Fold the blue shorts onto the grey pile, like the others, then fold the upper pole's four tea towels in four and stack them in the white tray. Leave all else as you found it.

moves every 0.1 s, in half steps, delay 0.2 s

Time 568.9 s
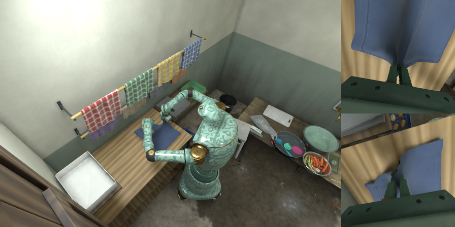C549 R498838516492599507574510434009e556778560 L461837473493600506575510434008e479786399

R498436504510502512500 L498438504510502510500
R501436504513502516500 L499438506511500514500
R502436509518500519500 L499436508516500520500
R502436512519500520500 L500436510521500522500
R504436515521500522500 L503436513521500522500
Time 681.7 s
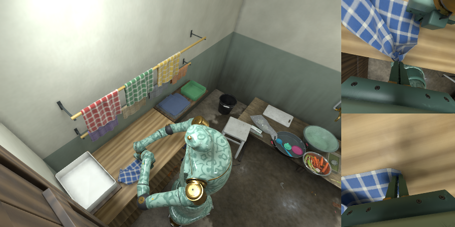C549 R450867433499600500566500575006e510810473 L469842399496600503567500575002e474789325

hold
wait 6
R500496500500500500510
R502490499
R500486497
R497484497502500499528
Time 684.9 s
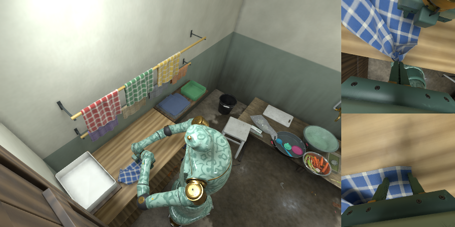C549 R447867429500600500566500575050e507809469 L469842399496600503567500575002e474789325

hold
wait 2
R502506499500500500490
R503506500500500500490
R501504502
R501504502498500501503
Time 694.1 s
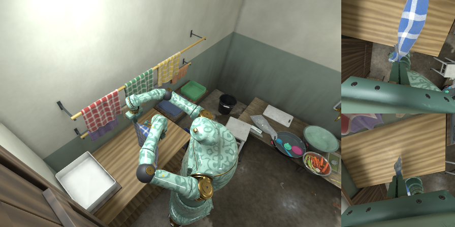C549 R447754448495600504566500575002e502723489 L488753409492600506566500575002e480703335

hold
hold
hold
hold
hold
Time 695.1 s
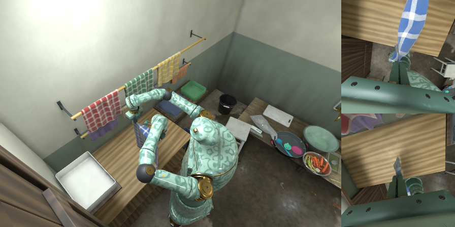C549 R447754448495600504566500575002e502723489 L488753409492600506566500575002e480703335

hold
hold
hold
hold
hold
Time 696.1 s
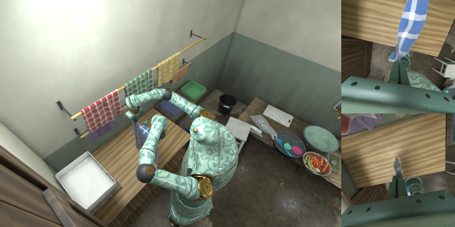C549 R447754448495600504566500575002e502723489 L488753409492600506566500575002e480703335

hold
hold
R512508506 L512508506
R524518511 L524518511
R530530514 L531530513
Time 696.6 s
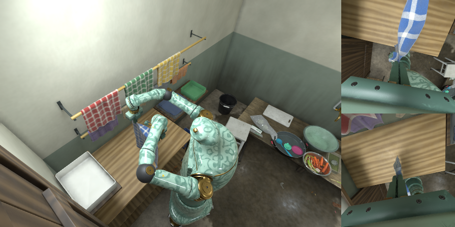C549 R447754448495600504566500575002e503724490 L488753409492599507566500575002e480703336

R527538511500500500500 L530536509
R517542499 L519542498501500502500
R504544486498500501500 L506544488500500503500
R491544476495500504500 L492544478495500504500
R483542473495500507500 L483542473495500504500
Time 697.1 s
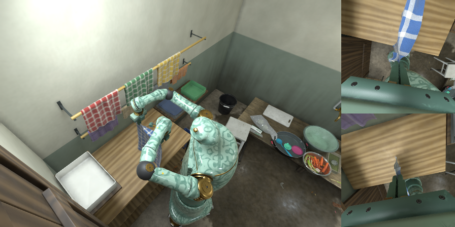C549 R453764450494600504566501575002e505731496 L494763411491599507566501575002e479707338

R477540472495500507500 L478540469495498504500
R473534467495500504500 L475536466495500504500
R471532464495500504500 L471532464494500505500e488526476
R470532463495500507500 L471530464494500505500
R471532464495500507500 L469532466494500505500
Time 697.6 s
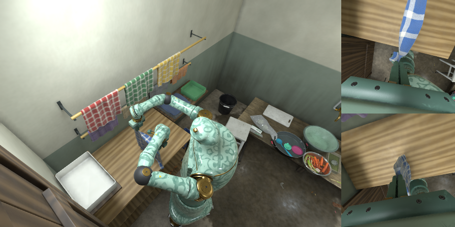C549 R447775442491600500566506575002e501740490 L489774403488599502566506575002e476713333

R473532467494500505500 L471534467494500505500
R473534467494500505500e489538473 L473536467494500505500
R475536469495500507500e491542474 L475536469497500505500
R475538469495500507500 L476538471495500507500
R475536469494500508500 L476538471494500505500
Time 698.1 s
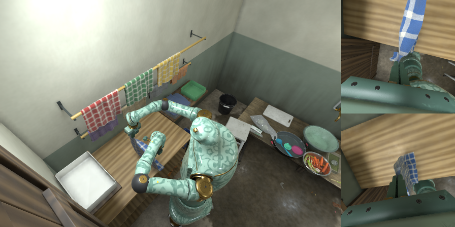C549 R439784433487599495566512575002e497750482 L481783394484599497565513575002e474720326

R476538471492500506500 L476538471494500505500
R476538473494500505500 L477538472495500507500
R476540473495500507500 L477538472495500507500
R476538471495500507500 L476538471494500505500
R476538471494500508500 L476538471494500505500
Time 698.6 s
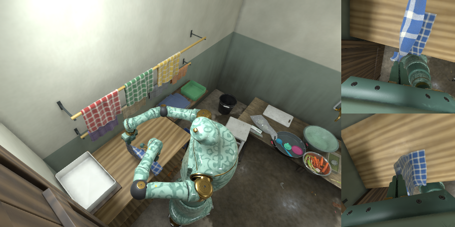C549 R432795426482598490565519574002e496758475 L474794387479598492565520574002e473726321

R476538471494500508500 L476540471494500505500
R476538471494500505500 L477538472495500507500e499534486
R474538472494500505500 L476538471495500507500
R476538471494500508500 L476538471494500505500
R476536471494500508500 L474538472494500505500
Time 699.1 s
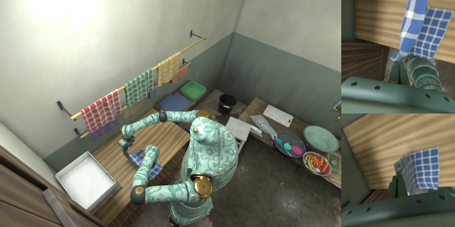C549 R426806418478596485564526573002e495765467 L467805379475596487563526573002e472734317

R476538471494500508500 L477538472495500507500
R474538472494500508500 L477538472495500507500
R474538472494500505500 L476540471494500505500
R476536473494500505500 L479538474494500505500
R481528480495500507500 L484528480497500505500
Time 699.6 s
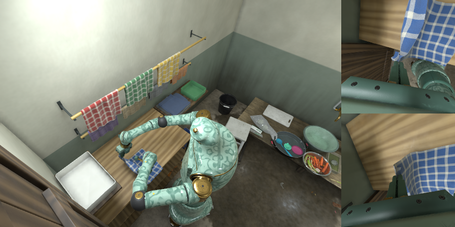C549 R419817410473594480562533571002e495769458 L460815371470594482562533571002e473741313

R489518486 L489520486498500504500
R494508492 L494510492
R499502498498502501500 L499502496498500501500
hold
L501498502
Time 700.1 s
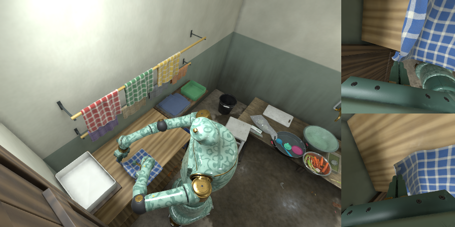C549 R415823406470593477561537570002e495770453 L457822367468592479561537570002e473745311

hold
hold
hold
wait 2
R508500506 L510500510
R518502516 L518502519
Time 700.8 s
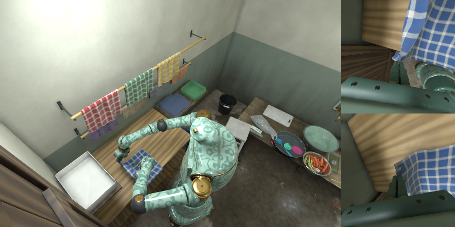C549 R415823406470593477561537570002e495770453 L457821367468592479561537570002e473745311

R527506527 L526506528
R531508534499498498500 L531510534
R531514534497498500500 L532514536497502500500
R529518533 L529518533
R528524531498500501500 L528522531498500501500
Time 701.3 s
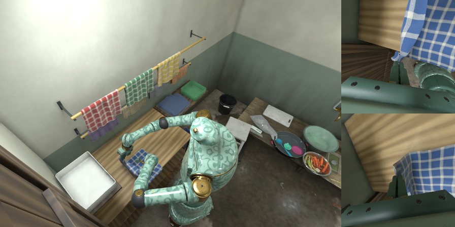C549 R421825413470592476561538570002e499775465 L463824374468592478561538569002e472746320

R527528530498500501500 L527528530500500503500
R526532528498500501500 L527532530
R526534528498500501500 L526532528498500501500
R524534529497500503500 L526532528498500501500
R523534528 L526532528
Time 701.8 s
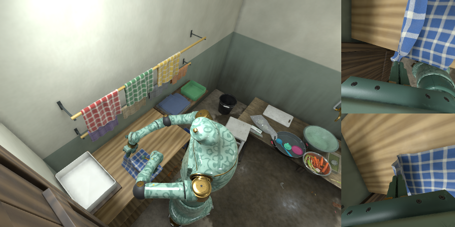C549 R428833421468592475560540569002e506781475 L470832382467591477561540569002e472751332

R524534527 L526532528498500501500
R524534527 L524532527
R523534528498500501500 L524534527500500503500e514534533
R524534527 L524534527
R524532527 L524532527
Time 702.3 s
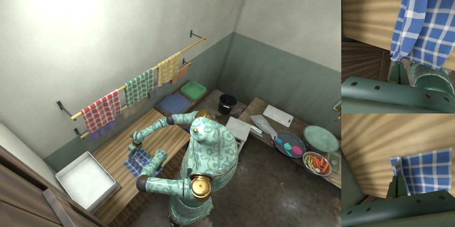C549 R435842429467591474560541569002e513786482 L476841390465591476560541568002e475759343

R524534527498500501500 L524532527
R524534527 L524534527498500501500
R523532528 L524532527
R523534525498500501500 L526532525
R524536527 L526534525
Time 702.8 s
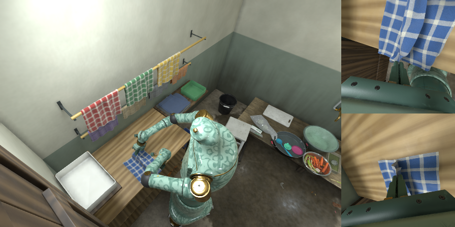C549 R441851436467590473559542568002e520790487 L482850397465590475560543568002e480767352

R524534527498500501500 L524532527500502503500
R521532526 L524530527e529538523
R518526519 L521524522e527540511
R513518513 L513518513500500500500e521530504
R506508508 L507508505e510516502
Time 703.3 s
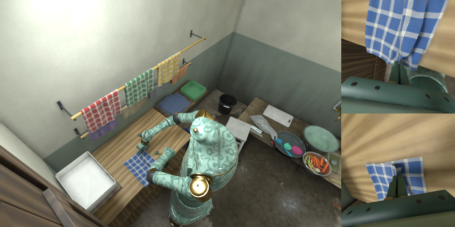C549 R447860443466590472559544568002e527792491 L489859404463589474560544567002e487777359

L503502503
hold
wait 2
R502498499498500501500
hold
hold
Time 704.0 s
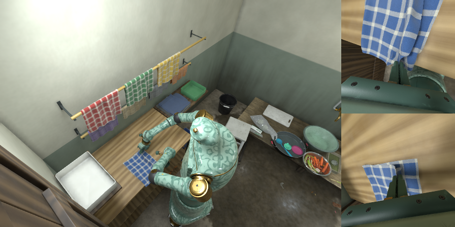C549 R448861444466590472559543568002e528793491 L489860405464590474560544567002e488779359

hold
R501500502503500497515 L502500499502500499516
R504500505505500496540 L501500502505500496540
R505498503505502493532 L504500505506500495539
R507496505506502492511 L504496505508498494513
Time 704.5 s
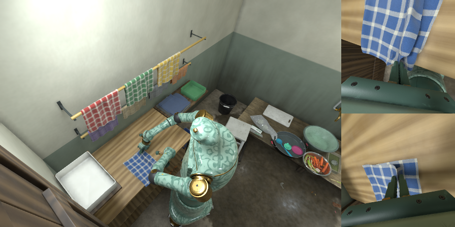C549 R448861444467590473559542568032e527792491 L490860405464590475560543568025e488779358

R507486505511500491500 L507486505511498491500
R507476505514498489500 L507476505514500489500
R507468502514500489500 L507470502513500487500
R506466501512500490500 L506468501511500488500
R506466501512500490500 L504466499511500491500
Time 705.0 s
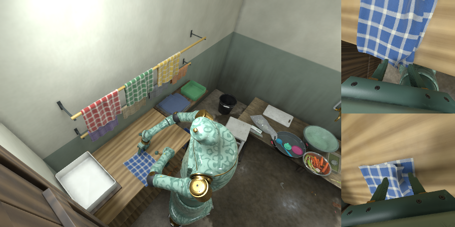C549 R449858445474595481563531571053e524789491 L491857406472595484563531572053e484776352

R503466497510500490500 L500466497511500491500
R502468493508500491500 L501468494508500491500
R501470492509498492500 L499470493508500491500
R501476492508498494500 L499476493508500494500
R501482494506500495500 L501484494505500496500
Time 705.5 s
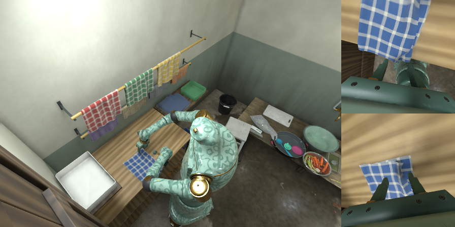C549 R450849445482598490565519574053e518785490 L491848406480598493565518574053e480772344

R500490497 L500492497
hold
hold
hold
L492502491502500499497
